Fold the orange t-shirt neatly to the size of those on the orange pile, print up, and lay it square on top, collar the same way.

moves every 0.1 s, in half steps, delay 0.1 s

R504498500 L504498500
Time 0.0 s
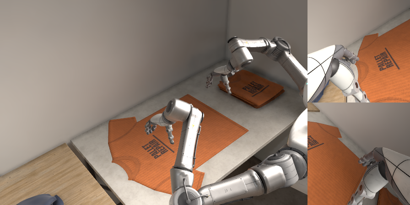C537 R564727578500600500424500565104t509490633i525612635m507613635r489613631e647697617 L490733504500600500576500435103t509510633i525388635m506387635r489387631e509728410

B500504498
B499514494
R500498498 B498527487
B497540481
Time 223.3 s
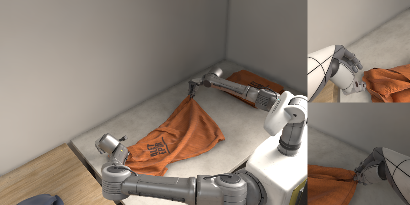C537 R534783645474596492438490578000t519551634i527558637m504550634r489551632e625741565 L416784533500599514562511422034t514474634i525424635m507425635r489424631e451709422

Rt505539478 L513458483492500510500
Rt505539478 L515458481492500510500
Rt505539478 L515468481494498508500
Rt505539478 L511476484
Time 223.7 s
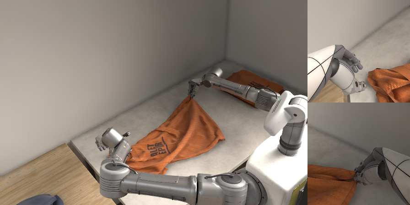C537 R534784645474596492438490578000t519551634i527558637m504550634r489551632e625741565 L418776529494599509561511422034t514474634i525424635m507425635r489424631e450704419

Rt505539478 L506486490
Rt505539478
Rt505539478
Rt505539478
Rt505539478 L502498498500502500500t500502500i500498500m500498500r500498500
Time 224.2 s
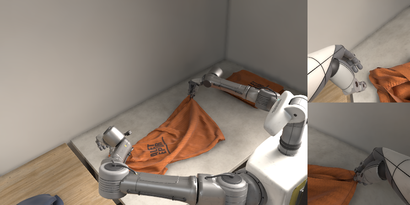C537 R534784645474596492438490578000t519551634i527558637m504550634r489551632e625741565 L419775528493599508562511422034t514474634i525424635m507425635r489424631e450702418

Rt505539478 L506500494500514500500t499505500i500495500m500494500r500494500
Rt505539478 L512500491500528500500
Rt505539478 L515502487498536500500
Rt505539478 L515502485498538500500
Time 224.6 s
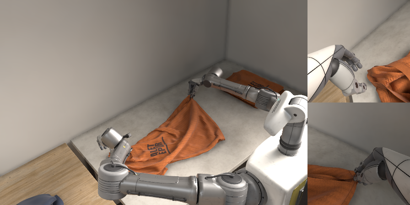C537 R534784645474596492438490578000t519551634i527558637m504550634r489551632e625741565 L421776526495599508547510413043t514479634i525419635m507419635r488418632e450701415

Rt505539478 L517502485498538500500t500501500
Rt505539478 L517500485498538500500e504472508
Rt505539478 L515502485498538500500e505470516
Rt505539478 L515502487500536500500e505476518
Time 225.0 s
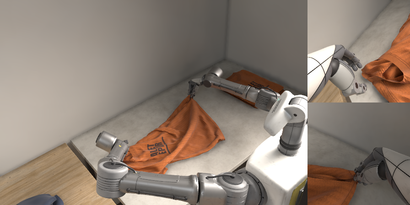C537 R534784645474596492438490578000t519551634i527558637m504550634r489551632e625741565 L423776524497600508521509403044t514480634i525419635m507419635r488418632e451695415

Rt505539478 L515502487498536500500
Rt505539478 L517502487498538500500
Rt505539478 L519504485498540500500
Rt505539478 L519502485498540500500
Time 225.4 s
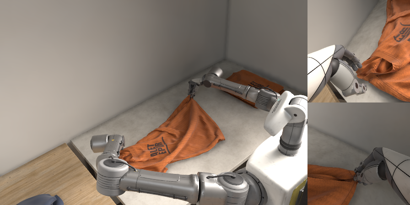C537 R534784645474596492438490578000t519551634i527558637m504550634r489551632e625741565 L426778521499600508494508401044t514480634i525419635m507419635r488418632e450697414

Rt505539478 L517502485498538500500
Rt505539478 L517502485498538500500
Rt505539478 L517504487498538500500
Rt505539478 L517502487498538500500e499528528
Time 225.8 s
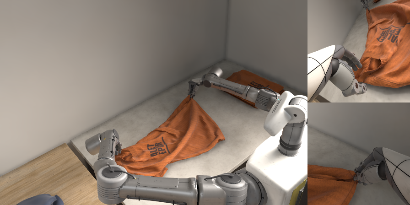C537 R534784645474596492438490578000t519551634i527558637m504550634r489551632e625741565 L429778518501600508467507406044t514480634i525419635m507419635r488418632e450704414

Rt505539478 L517502485498538498500
Rt505539478 L517500487498538500500
Rt505539478 L517504487498538500500
Rt505539478 L517504487496538500500
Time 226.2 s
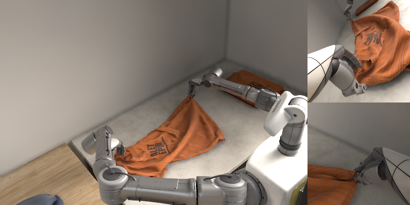C537 R534784645474596492438490578000t519551634i527558637m504550634r489551632e625741565 L433779516503600506442507419044t514480634i525419635m507419635r488418632e450708417

Rt505539478 L517502487496538500500
Rt505539478 L515502487498538500500
Rt505539478 L510502490498526500500
Rt505539478 L506500494
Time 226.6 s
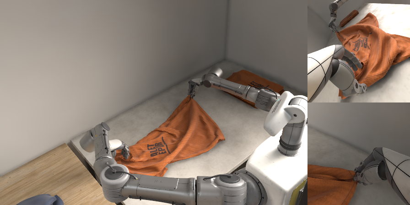C537 R534784645474596492438490578000t519551634i527558637m504550634r489551632e625741565 L435780513504600504424506435044t514480634i525419635m507419635r488418632e451712422

Rt505539478
Rt505539478
Rt505539478 L502498498
Rt505539478 L506508494500502502500e502502510
Rt505539478e490494500 L510520490498506504500e502506510
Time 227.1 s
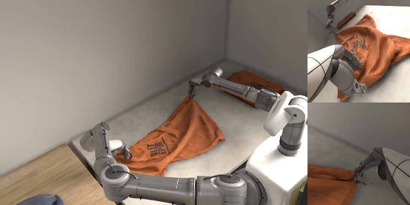C537 R534784645474596492438490578000t519551634i527558637m504550634r489551632e625742565 L435780513504600503423505436044t514480634i525419635m507419635r488418632e451711423

Rt505539478 L511528488498506502500e502512506
Rt505539478 L511532488
Rt505539478 L506534490
Rt505539478 L504526494
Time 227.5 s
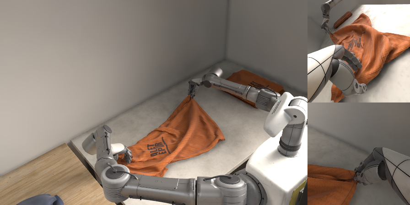C537 R534784645474596492438490578000t519551634i527558637m504550634r489551632e626742565 L437787511503600502421504438044t514480634i525419635m507419635r488418632e451714422

Rt505539478 L504520496
Rt505539478 L502514498
Rt505539478 L502508498
Rt505539478
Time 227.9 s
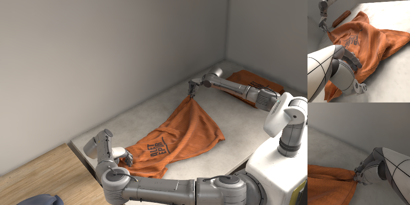C537 R534783645474596492438490578000t519551634i527558637m504550634r489551632e626742565 L437791511503600502421504438044t514480634i525419635m507419635r488418632e451716422

Rt505539478
Rt505539478
Rt505539478 L502498500
Rt505539478
Rt505539478
Rt505539478 L502498498
Rt505539478 Lt500499500i500501500m500501500r500502500
Rt505539478 Lt501496500i500504500m500504500r500505500
